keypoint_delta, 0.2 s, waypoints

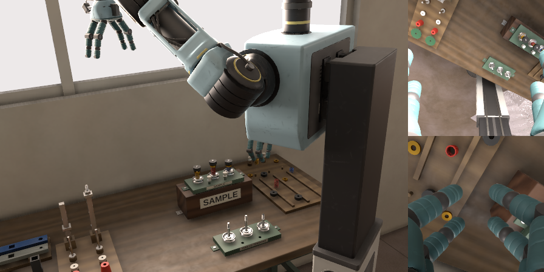R 180 629 1325, 6 100 -6, -59 -1 -81, 23, tips 19 -20 131, 19 20 131, -19 20 131, -19 -20 131. L -273 171 1114, 0 100 0, 60 0 80, 112, tips 19 66 131, 19 -66 131, -19 -66 131, -19 66 131. Base. Camera 777, -2 37 93, 100 5 0

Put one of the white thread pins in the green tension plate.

R497511568485501521507501500t500500500i500500500m500500500r500500500 L500500500 B500500500
